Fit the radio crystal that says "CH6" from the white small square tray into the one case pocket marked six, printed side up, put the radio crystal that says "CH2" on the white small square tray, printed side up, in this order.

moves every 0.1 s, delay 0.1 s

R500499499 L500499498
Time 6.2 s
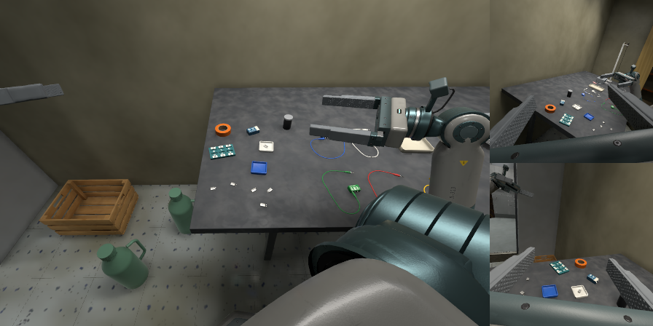C547 R545576358411516543544499590128e614636283 L403556348586508550549462422128e370599250

R500497499 L500498498
R500494498e500495501 L500494498e500495501
R500488498e500489500 L500488499e500489501
R500482498e499483500 L500481499e501482501
R500477498e500477500 L500476498e500477501
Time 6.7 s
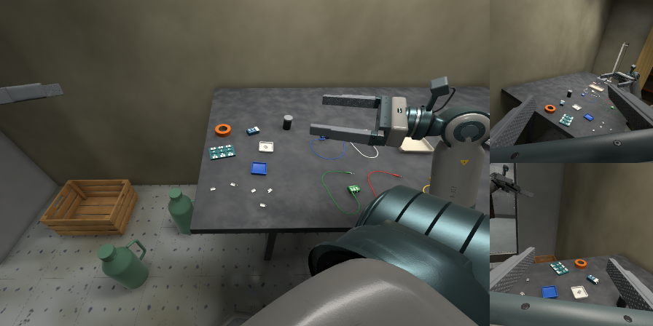C547 R545576357411516543543499590128e614635284 L403555348586508550549461422128e370598250

R500472499e501473503 L500472498e500473501
R500468499e503470504 L500468498e499471502
R500468499e502471505 L500468498e499470502
R500470498e501472503 L500470498e500472501
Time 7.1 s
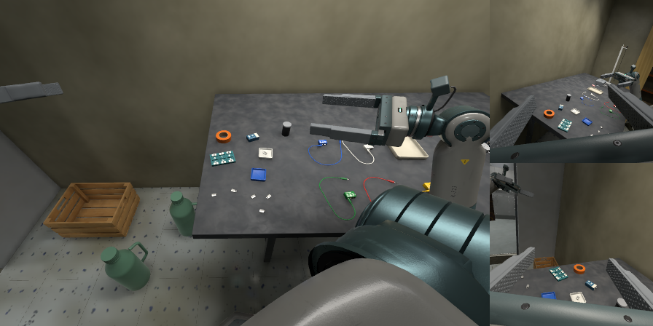C547 R545575358411517543543499590128e615634285 L403554348586508550549461422128e370597250

R499472498e500474501 L500473498e500473501
R499472498e500474501 L500473499e501474501
R500474499e499475500 L500475499e501474501
R500474499e499474500 L500474499e501474501
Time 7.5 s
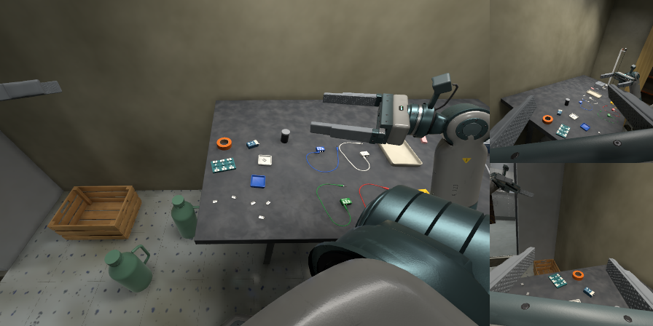C547 R545574357411517543544499590128e615634285 L404554348586508550549461422128e370597250

R500473499e500474500 L500473498e500473500
R500471498e501473501 L499471498e500473501
R500472498e500474501 L499472498e500473501
R500473498e500474501 L500473498e500473501
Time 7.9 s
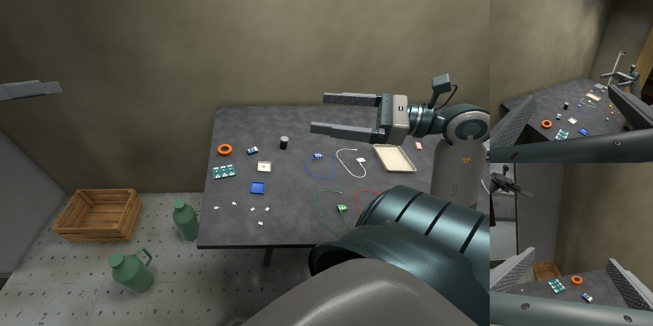C547 R545574357411516543544499590128e615634285 L403554348586508550549461422128e370597250

R500475499e499475500 L500475498e501475500
R500473499e500474501 L500473498e500474501
R500473498e500474501 L500473498e500474501
R500473498e500474501 L500473498e500474501
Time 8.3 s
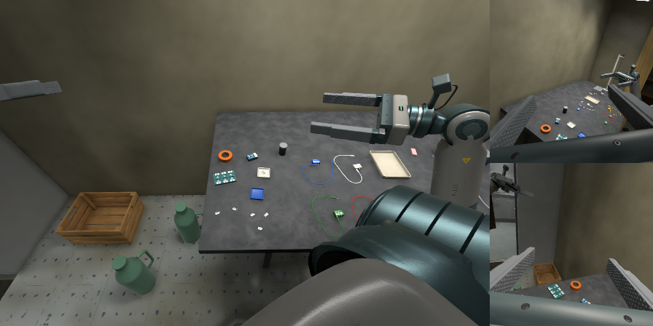C547 R545574358411517543543499590128e615634285 L403554348586508550549461422128e370597250

R500473498e500474501 L500474498e500474501
R499474498e499475500 L500474498e501474501
R499473498e499474501 L500473498e500473501
R499473498e499474501 L500473498e500473501
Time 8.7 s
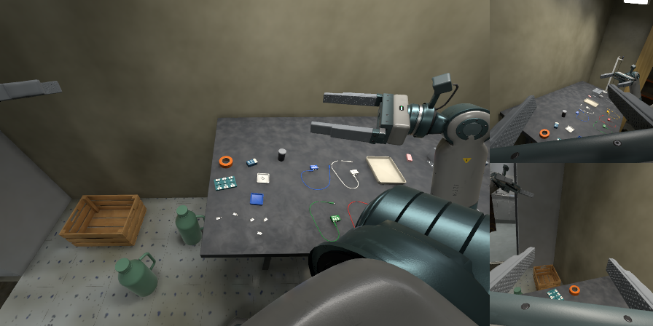C547 R545574357411517543543499590128e615634284 L404554348586508550549461422128e370597250

R500475498e499475499 L500475498e501475500
R500479498e497478496 L499480498e502477500
R500485499e497484497 L500486498e502484500
L500492498e501491500
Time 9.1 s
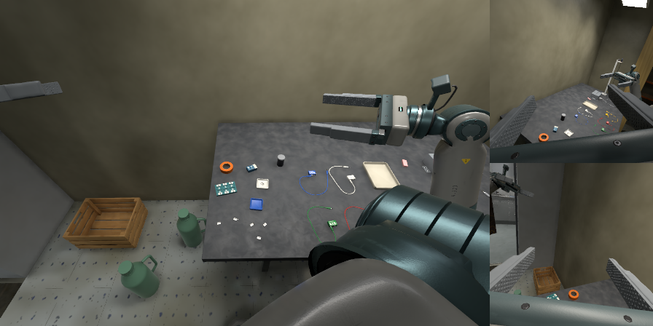C547 R545575357411517543543499590128e614635283 L403555348586508550549461422128e370598249

hold
hold
R498504500500501499500
R496512502499502498490
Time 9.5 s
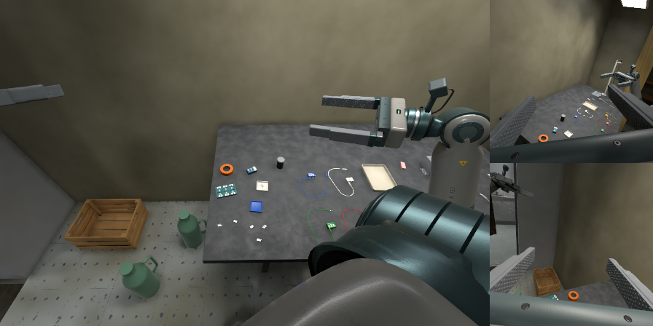C547 R545576358411517543544499590128e614636283 L404556348586508550549461422128e370599249

R492527506497503496500
R489541511495504494480 L499498498
R485553515493506492500
R484559517493507490488
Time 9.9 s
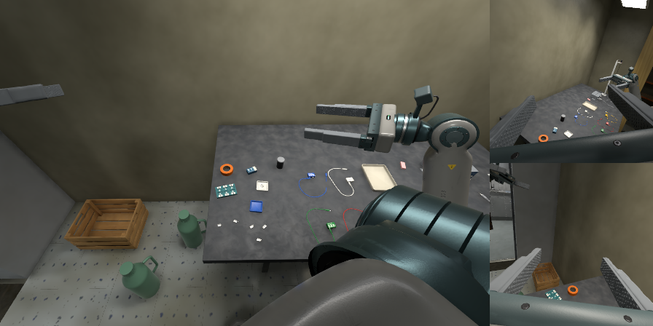C547 R542587361414523546547500588106e611639279 L403556348586508550549461422128e370599249

R483562518492508490500
R483563518492507489489
R483563518492507490500
R483563518493507489488
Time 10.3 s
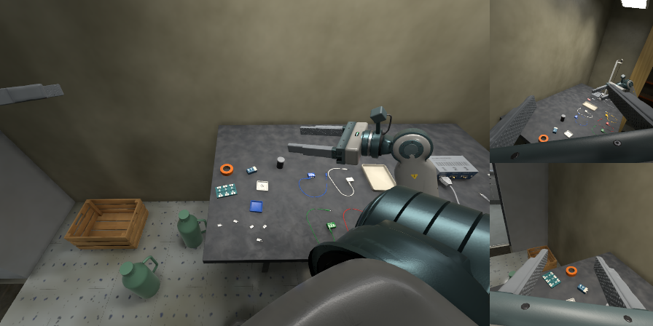C547 R536608368421537550554502584083e607643276 L403556348586508550549461422128e370599249

R484563518493508490500
R484563518492508489488
R484563517492508490500
R484563517492508490489
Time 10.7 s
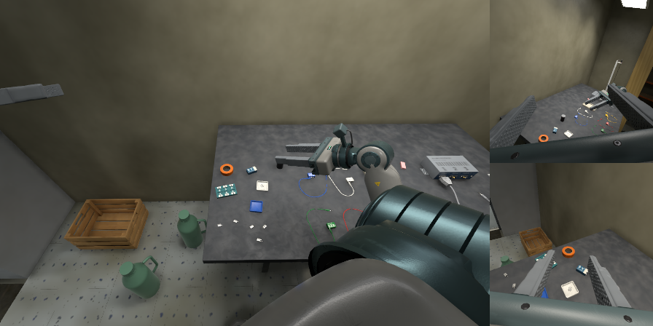C547 R531631375431550552561503579059e600647275 L403556348586508550549461422128e370599249

R484563517492508490500e470515506
R485563517492507489490e469515508
R485563516492507489500
R486563515493507489500
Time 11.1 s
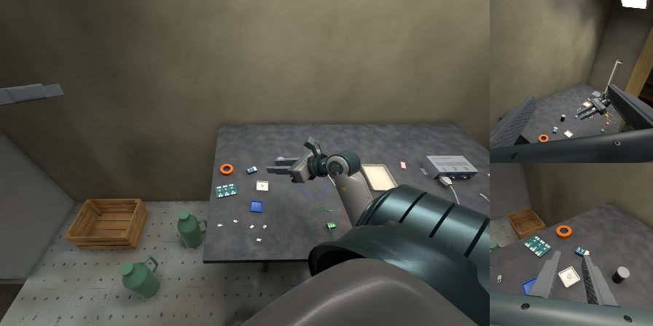C547 R525653381442563552568503573038e590652277 L404556348586508550549461422128e370599249

R488560512493507490500
R490554510494507492500
R493542507495505494500
R495528505
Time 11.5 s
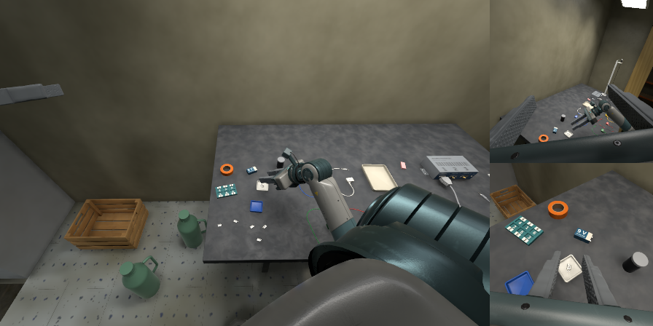C547 R521674386454573551574501567038e582656278 L404556348586508550549461422128e370599249

R498514502
hold
hold
hold
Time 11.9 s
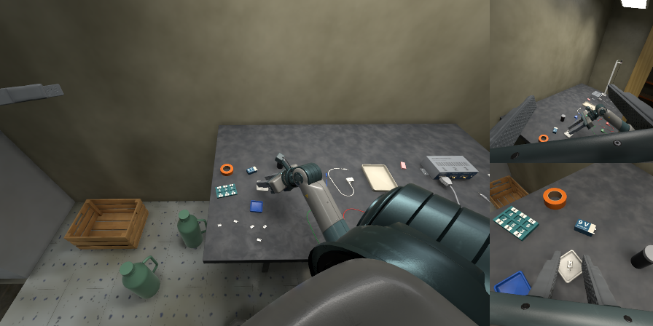C547 R520680387456574550575500566038e580656278 L404556348586508550549461422128e370599249

hold
hold
hold
R501498498
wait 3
